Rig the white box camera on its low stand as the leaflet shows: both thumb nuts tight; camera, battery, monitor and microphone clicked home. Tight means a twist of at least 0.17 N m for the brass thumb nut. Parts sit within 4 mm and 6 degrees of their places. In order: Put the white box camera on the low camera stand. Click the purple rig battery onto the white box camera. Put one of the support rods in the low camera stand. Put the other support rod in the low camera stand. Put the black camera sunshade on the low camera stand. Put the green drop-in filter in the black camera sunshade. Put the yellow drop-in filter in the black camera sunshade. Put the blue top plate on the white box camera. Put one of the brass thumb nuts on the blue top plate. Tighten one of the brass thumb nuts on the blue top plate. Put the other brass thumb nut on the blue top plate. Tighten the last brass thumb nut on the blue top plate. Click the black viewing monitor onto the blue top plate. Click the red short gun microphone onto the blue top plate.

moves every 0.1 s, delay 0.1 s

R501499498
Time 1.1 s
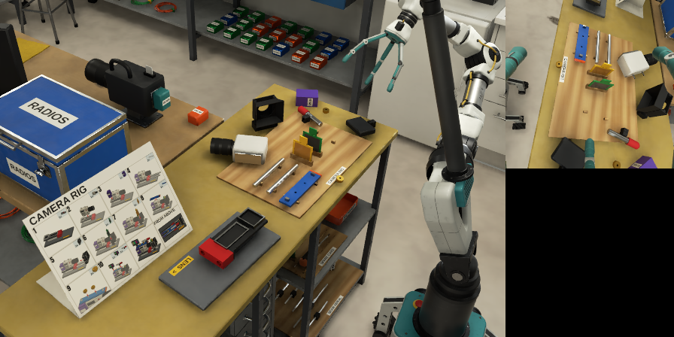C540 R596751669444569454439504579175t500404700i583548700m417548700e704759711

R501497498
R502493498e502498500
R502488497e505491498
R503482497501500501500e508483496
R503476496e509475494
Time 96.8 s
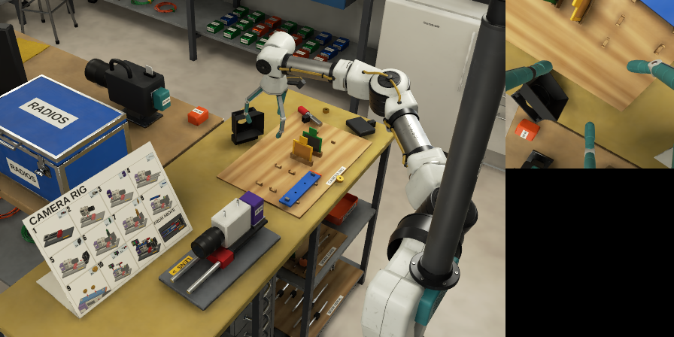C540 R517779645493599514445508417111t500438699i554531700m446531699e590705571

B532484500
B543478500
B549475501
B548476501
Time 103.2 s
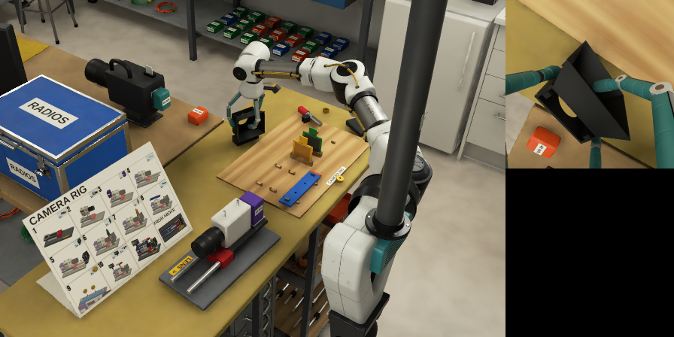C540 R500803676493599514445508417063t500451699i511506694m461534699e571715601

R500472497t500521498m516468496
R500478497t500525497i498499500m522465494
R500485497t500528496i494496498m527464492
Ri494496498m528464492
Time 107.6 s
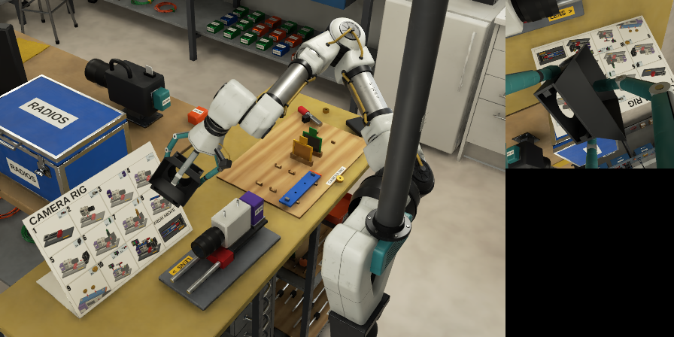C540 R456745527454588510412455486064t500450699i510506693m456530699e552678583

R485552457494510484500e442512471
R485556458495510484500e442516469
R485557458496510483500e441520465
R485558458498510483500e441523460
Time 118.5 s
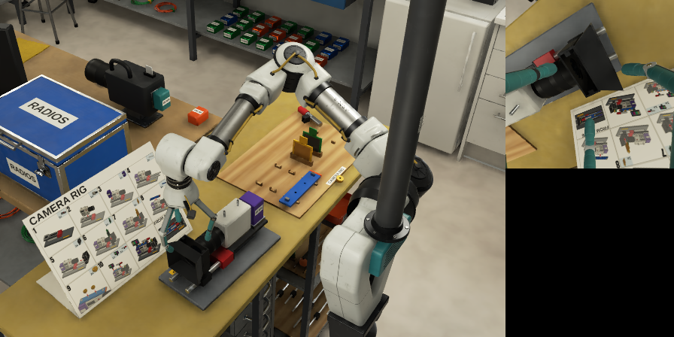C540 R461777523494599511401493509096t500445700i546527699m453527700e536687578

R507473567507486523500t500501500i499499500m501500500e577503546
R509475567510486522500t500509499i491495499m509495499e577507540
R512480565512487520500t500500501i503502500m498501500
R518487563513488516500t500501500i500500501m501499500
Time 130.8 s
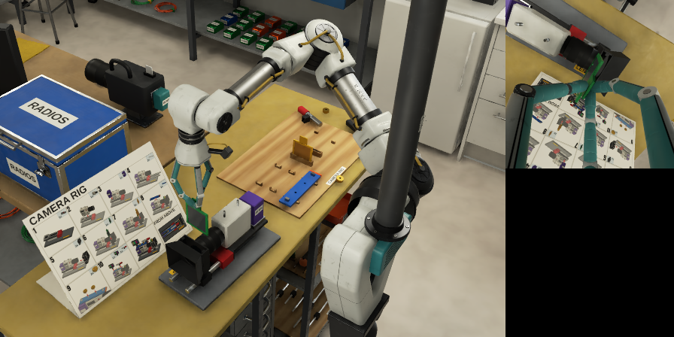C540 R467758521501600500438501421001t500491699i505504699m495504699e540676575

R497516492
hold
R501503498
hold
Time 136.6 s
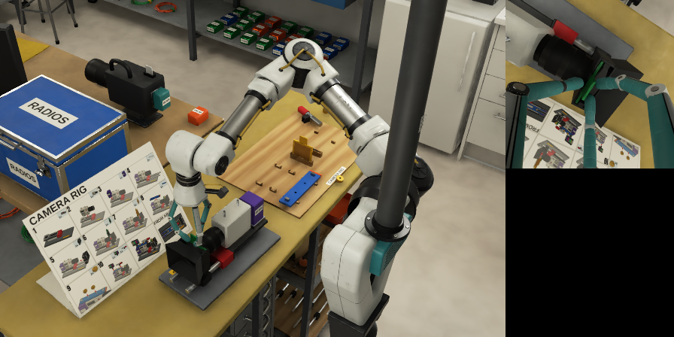C540 R466784519500600500440500420019t500484699i513508699m486508699e533687577

R500494498
R500487498
R500480498e505490499
R500473499e507486498
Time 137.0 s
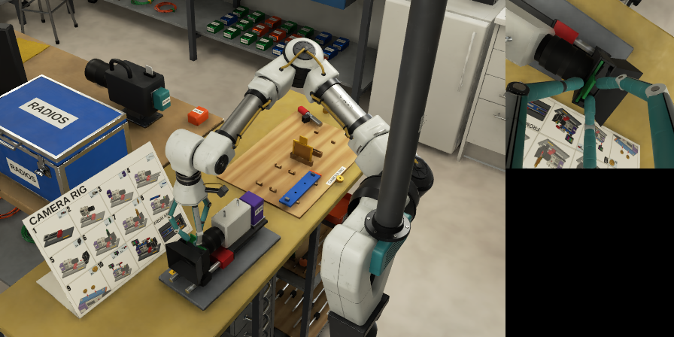C540 R466782519500600500440501420019t500484699i513508699m486508699e534686577

R500468499
R500467504500500502500
R500471512501500504500
R501479526502500509500
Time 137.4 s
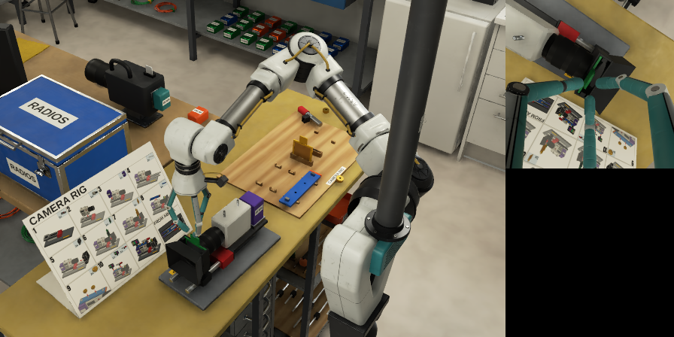C540 R466773520499600500440500420019t500484699i513508699m486508699e538681577

R502489542504500514500
R502498555506500519500e552506533
R501504563508500522500
R502507566510500523500
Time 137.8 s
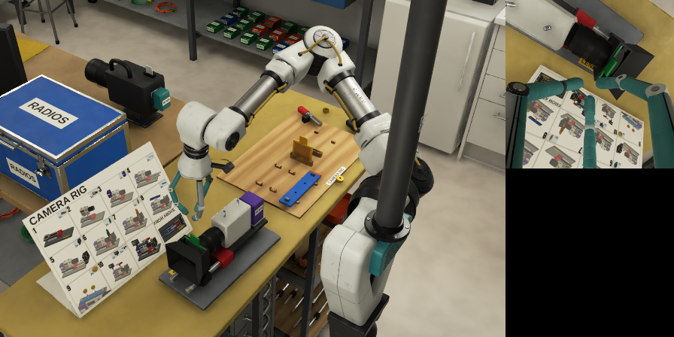C540 R465769534484599504441494420019t500484699i514508699m486508699e552682586

R505508566512500523500
R510509564513500521500
R518509562513501517500e562529526
R526510560512501513500i501500500e561528520
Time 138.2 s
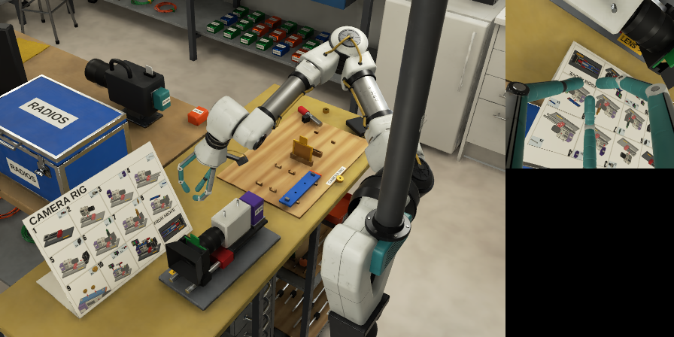C540 R465772556462591516443490419020t500484699i514508699m486508699e570690596

R533510560512502508500
R536510560511502503500
R538510560510503499500
R538510560509503497500e553521505
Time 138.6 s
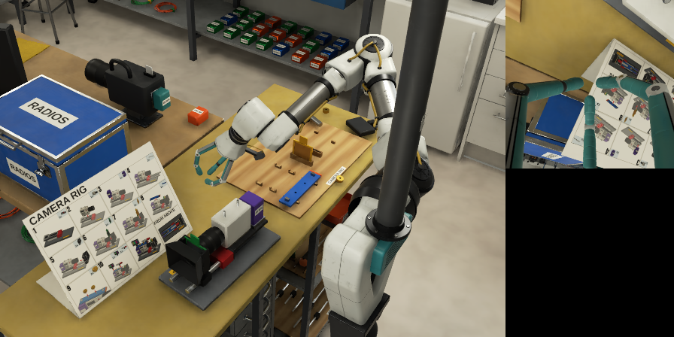C540 R474774576454585527442495419020t500484699i514508699m486508699e588698600

R538509559508503496500e551525503
R538509559507503495500e551528502
R539509559507503495500
R539510560507503494500
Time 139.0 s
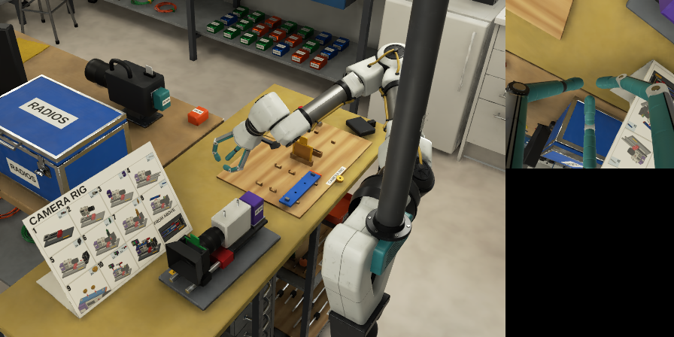C540 R486778596459584535440503420020t500484699i514508699m486508699e603706601

R539509560507503495500
R539509561506503494500
R539509562504502493500
R539508561500502491500
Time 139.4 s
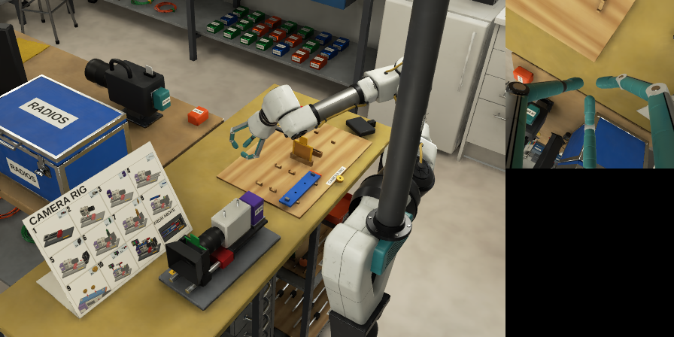C540 R499781616464584542438512423020t500484699i514508699m486508699e616712599

R541508558496501489500
R545506553490501487500t500499500m499501500
R550505546485501485500
R556505539481501485500
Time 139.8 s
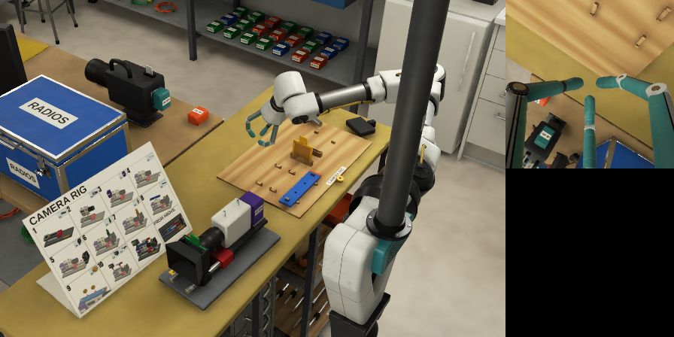C540 R512784635475589537439515422021t500483699i514508699m485509699e622715597

R560505533478500485500
R562505529477499487500
R560504526477499489500
R552503521479499491500
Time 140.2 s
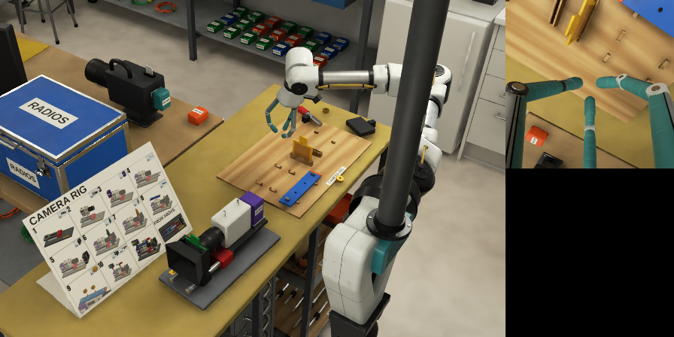C540 R532787645490598515441506420022t500483699i514508699m485509699e624715597

R540502516484499493500
R526501510489500495500
hold
R506499500498500498500
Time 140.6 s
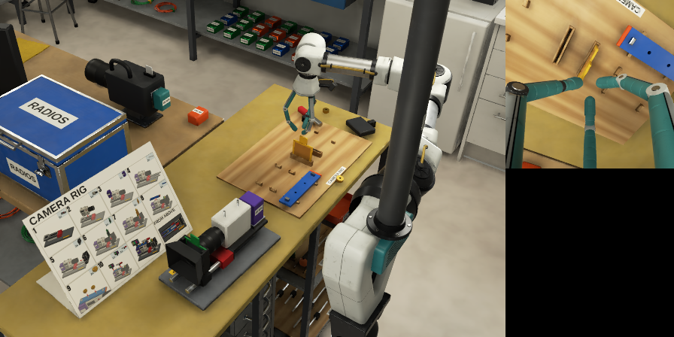C540 R545789649497600498441496419022t500483699i514508699m485509699e623714597

hold
hold
hold
R500502498
R500506498
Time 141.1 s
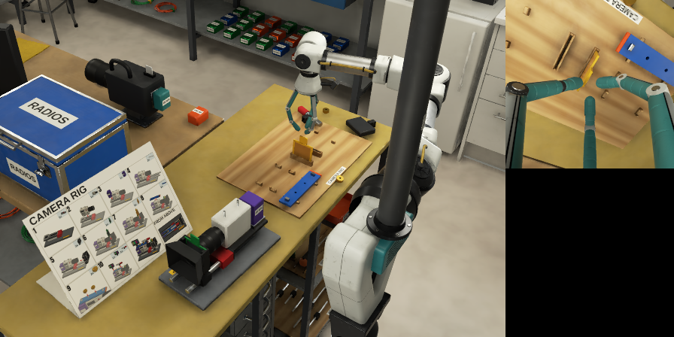C540 R546789649498600497441496419022t500483699i514508699m485509699e622714597

R500513498
R500517499
R500520499e498500500
R500520498
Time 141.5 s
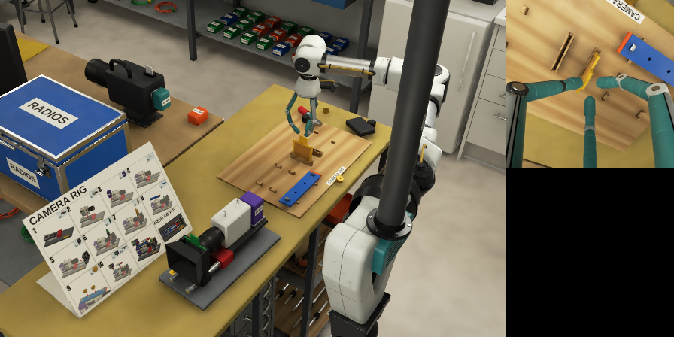C540 R546793649498600497441496419022t500483699i514508699m485509699e622715597

R500516498501500500500
R500512498
hold
hold
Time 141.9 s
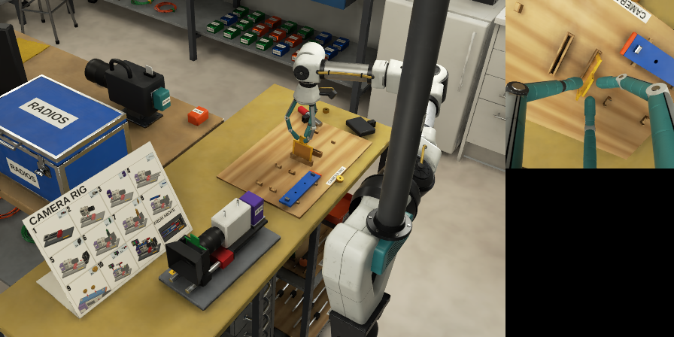C540 R546798649498600497441497419022t500483699i514508699m485509699e622715598

hold
Rt500502500i498499500m502499500
Rt500505500i496498500m503498500
Ri496498500m503498500
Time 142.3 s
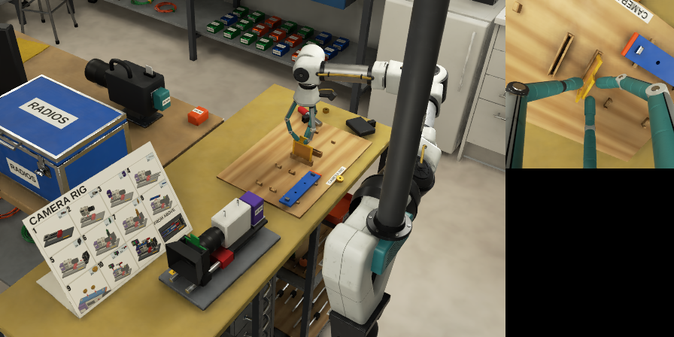C540 R546799649498600497441497419017t500485699i513507699m487508699e622715598

Rt500505500i496498500m503498500
Rt500505500i496498500m503498500
Rt500505500i496498500m503498500
Rt500501500i500499500m504498500
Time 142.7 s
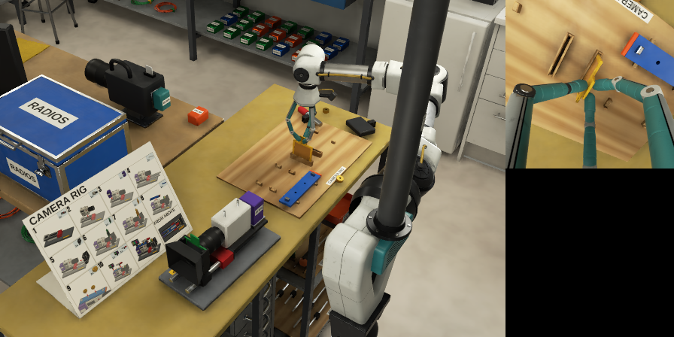C540 R546799649498600497441497419008t500491700i508506700m490506699e622715598

Rt500499500m504498500
Rm504497500
Rm504497500
Rt500504499i496498499m502498499
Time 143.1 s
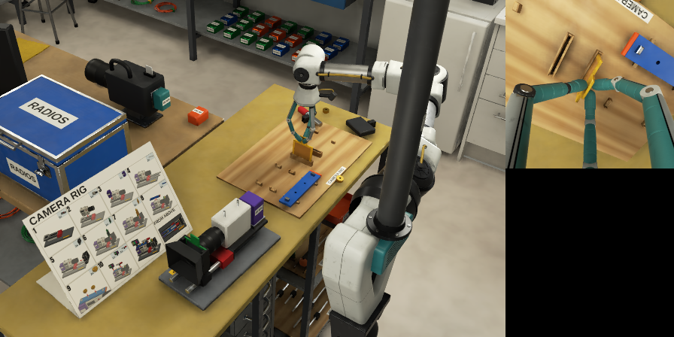C540 R546799649498600497441497419006t500489700i509505700m494504700e622715598

Rt500509497i491495497m506496497
Rt500510496i489494495m508494495
R501496498i492494497m508493496
R500493498t500509497i493493497m509493496
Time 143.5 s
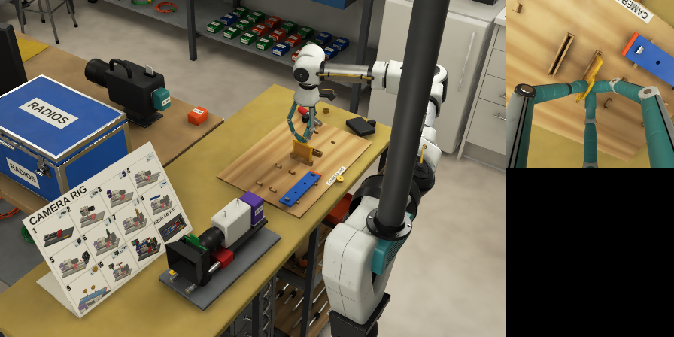C540 R546799649498600497441497419002t500492699i505504699m495504699e622715598

R500488498
R500483498m508493496
R500477498
R501473498
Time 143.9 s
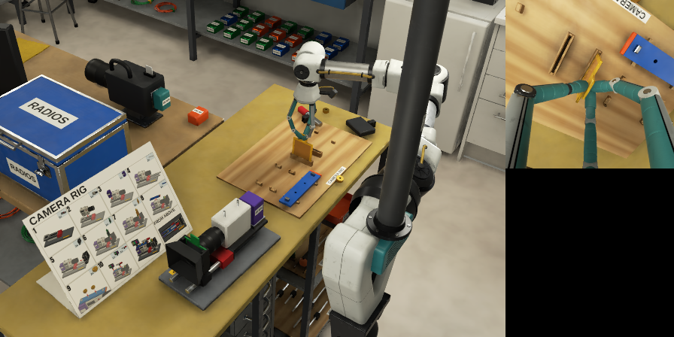C540 R546795649498600497441497419001t500491699i505504699m495504699e622715597

R500474498
R501479498
R500486498
Ri494493496m507492496
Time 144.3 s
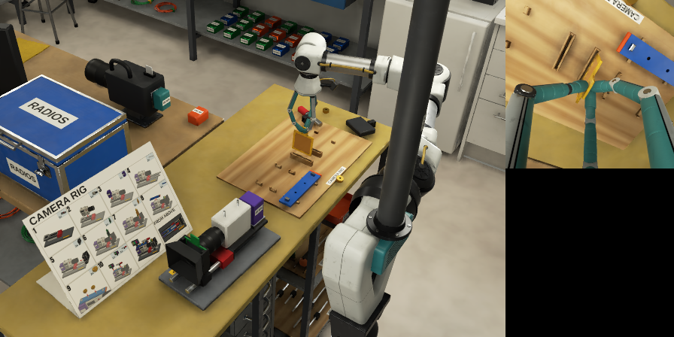C540 R546788649498600497441497419001t500491699i505504699m495504699e622714597

hold
hold
hold
hold
R495496496502500501500
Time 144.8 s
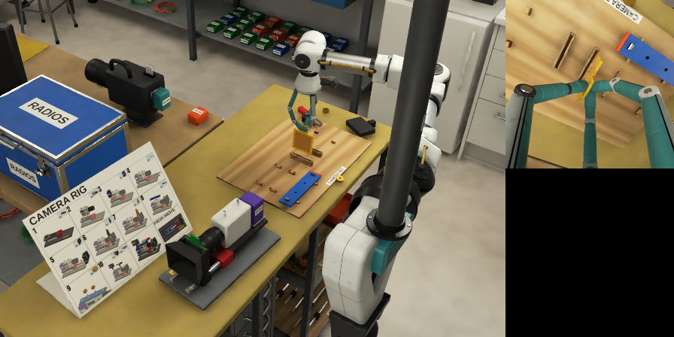C540 R546788649498600497441497419001t500491699i505504698m495504699e622714597

R488493492505500502500
R475486486510500504500i495493497
R463481480515501506500
R451476474520501509500
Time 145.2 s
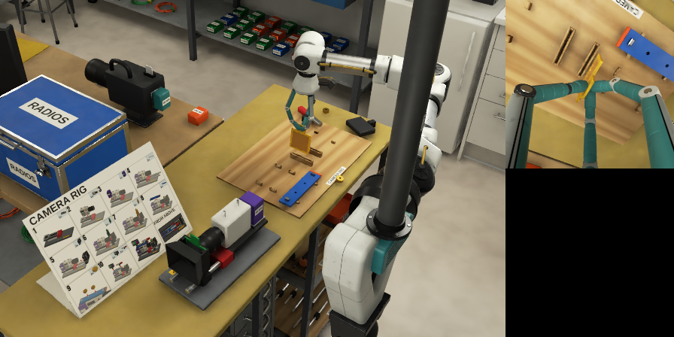C540 R541786648496600503441500419001t500491699i506503698m495504699e623714597

R444473470522501511500
R441472467523500513500e499495500
R442472465522500515500
R445473461519500516500
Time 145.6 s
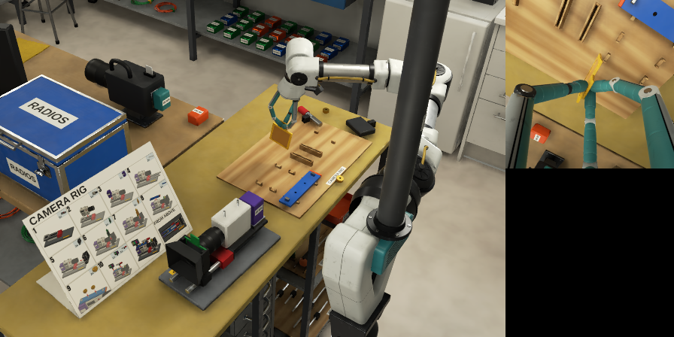C540 R523778641485595527440513421001t500491699i506503698m495503699e622712597

R450475456515499516500
R455476450511499514500
R460477445507498512500i495493498m506492497
R463477441502498510500e483487503
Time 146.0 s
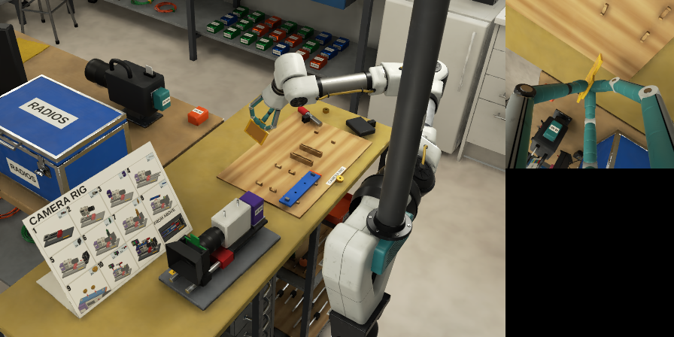C540 R507770629471586542438516423001t500491699i506503698m495503699e618711598

R464477440499498508500e478484504
R465477440496498507500e474480503
R465477440494498506500
R465477440493498505500
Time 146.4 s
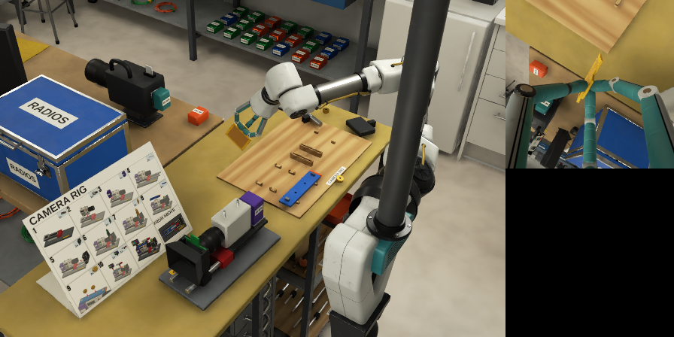C540 R495763610463583541438510422001t500491699i506503699m495503699e610705600

R465476441493498505500
R465477441493497504500
R465477441493497504500i496493498m506491497e465478498
R465477440493497504500e464474495
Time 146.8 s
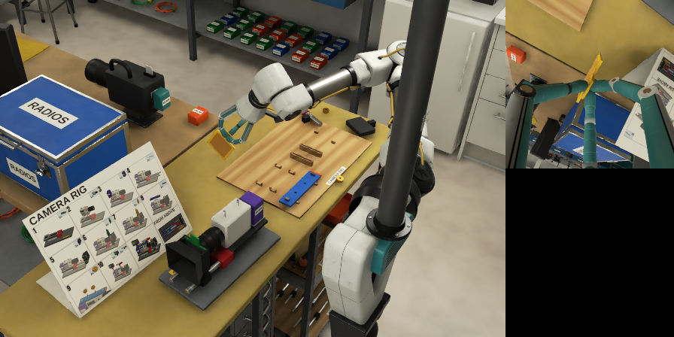C540 R483756592458584534439501420002t500491699i506503699m495503699e597697600

R465477440493498504500
R464477440492498503500
R464477440491498501500
R466479440490498497500e452473484
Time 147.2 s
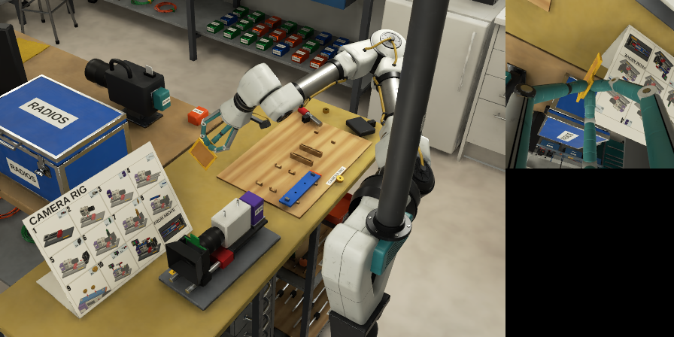C540 R472749573454585526441493419002t500491699i506503699m495503699e583689597

R469482439490498493500
R476490436489499488500
R483498433489500483500
R490506430489500479500e440480470
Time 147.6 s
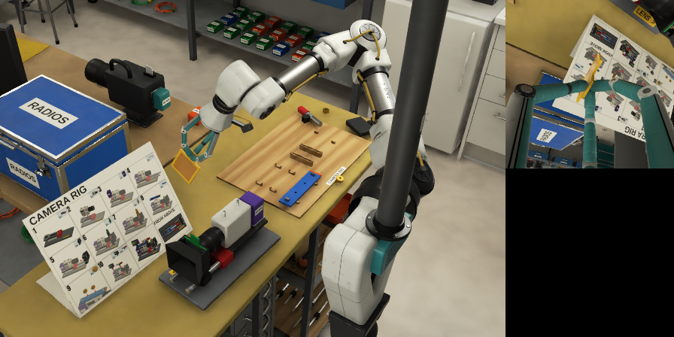C540 R463745554461591516442489420002t500491699i506503699m495503699e566680590

R495512429491500477500
R497515429492501476500
R499518430494501476500
R499520440496501479500
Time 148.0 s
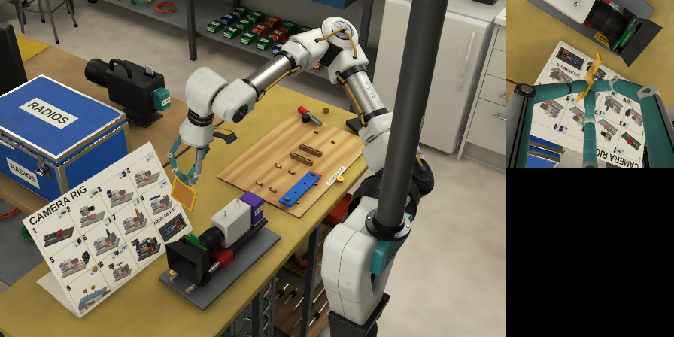C540 R462749532484599507439496421002t500491699i506503699m495503699e545675578

R500523451497501483500e455505470
R501525468498501489500e470508482
R501524482e483509492
R501521492
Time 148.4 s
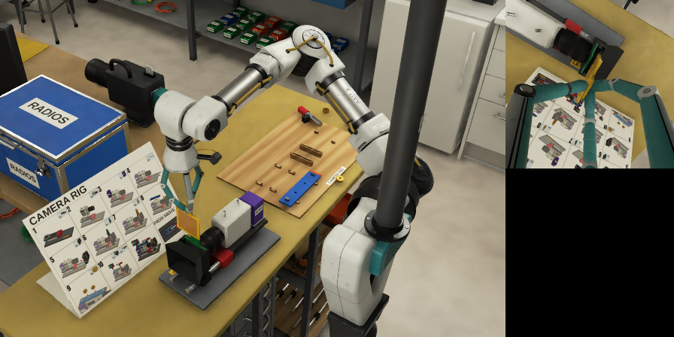C540 R463757517502600504438505422002t500491699i506503699m495503699e533677570

R501516497
hold
hold
hold
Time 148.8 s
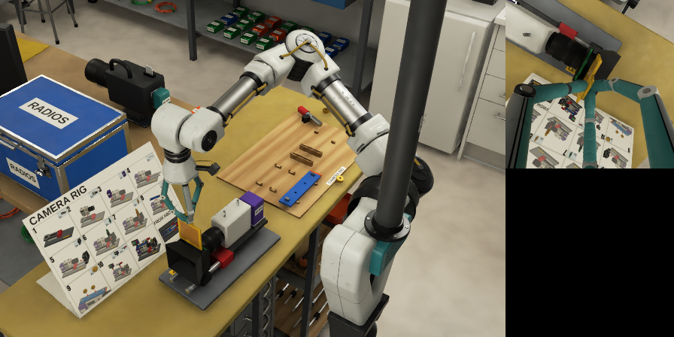C540 R464762516503600503438505422002t500491699i506503699m495503699e532679570

hold
R500501498
R500502498500500499500
R499504497501501499500
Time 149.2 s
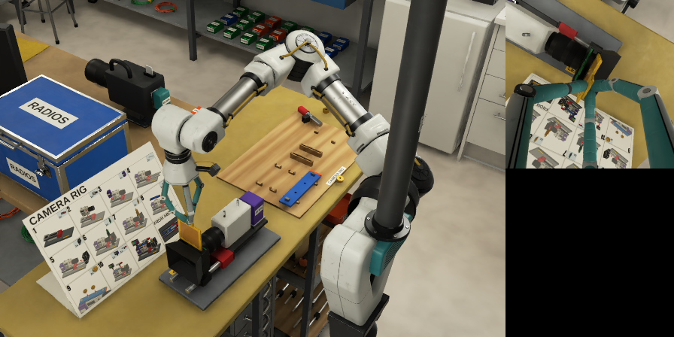C540 R464763516503600503438505422002t500491699i506503699m495503699e532679570

R499505498501501498500
R499506498
R500506498
R500505499
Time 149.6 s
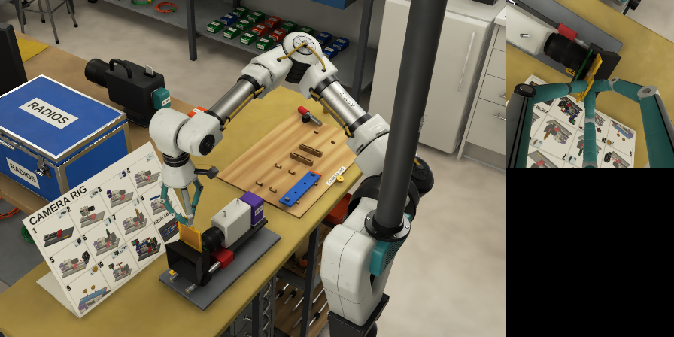C540 R463765516505600504437506422002t500491699i506503699m495503699e530680570

hold
R500502498
hold
R501500498
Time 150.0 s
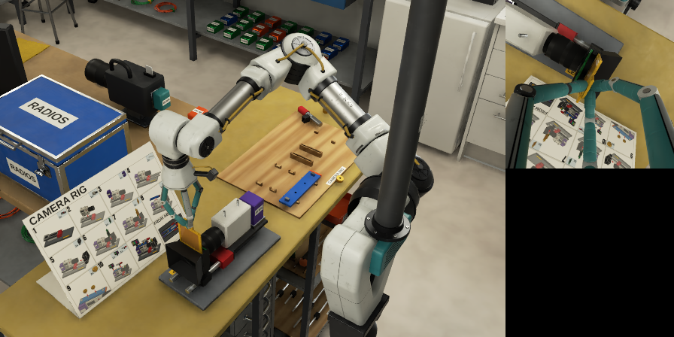C540 R463766516505600504437507422002t500491699i506503699m495503699e530680570

hold
hold
R500502499
R500506499
R500513498501500500500
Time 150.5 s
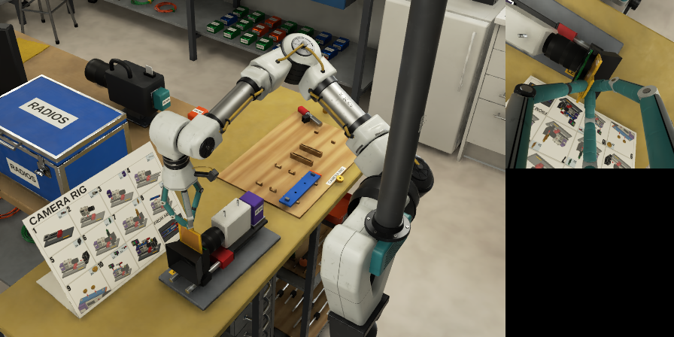C540 R463766516505600504437507422002t500491699i506503699m495503699e530681570

R500519498502500499500
R500523496506500496500e484506488
R499526495510500492500e474505476
R498528494514500489500
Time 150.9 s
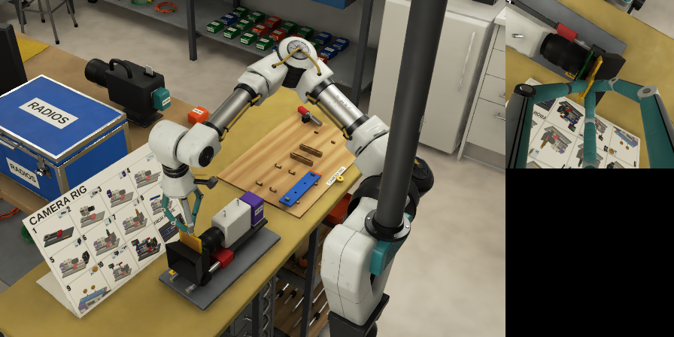C540 R464773516509599509438512423002t500491700i506503699m495503699e526683567

R497528494517500487500
R497525495516500488500
R498520496513500491500
R499514497i491495496m509495496
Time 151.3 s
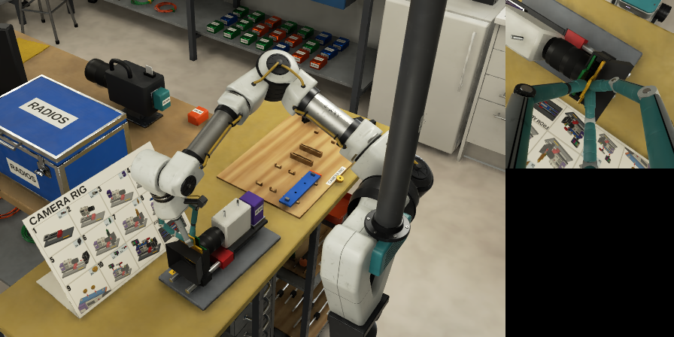C540 R463781515521595525441532426002t500489700i506503699m495503699e515686555

R501509499504500497500
R501504499502499499500
hold
hold
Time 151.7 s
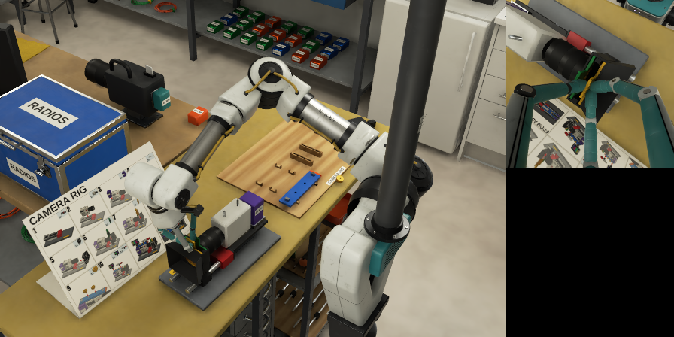C540 R463784516523593528442536427002t500490700i505504699m496504699e513687553

hold
Rt500509497i493495497m507494497
Rt500504498i498498499m501498499
Rt500498499i505502500m494502500
Rt500496500i507503501m492503501
hold
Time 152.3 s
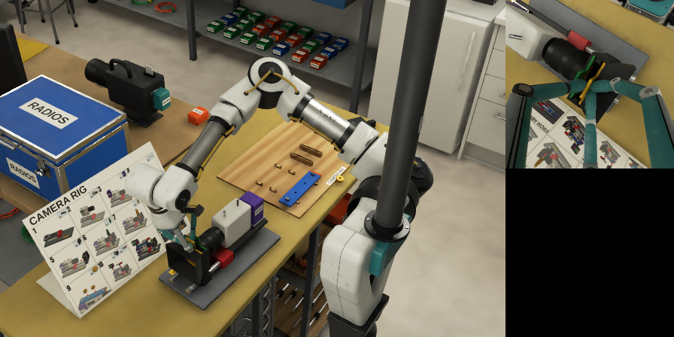C540 R463784516523593528442536427009t500488699i509506699m491506699e513687553

R500499498t500497500
Rm499500500
R500499497t500498500
R499498497
R499496497
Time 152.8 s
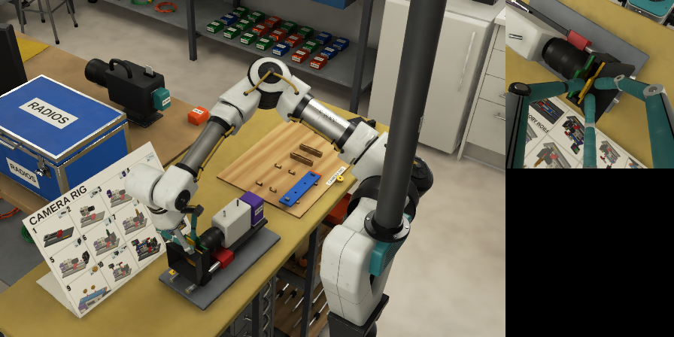C540 R463784516523593528442537427015t500486699i512507700m488507700e512687552

R500492498
R500488498
R499482498t500501500
R498476496e503488495
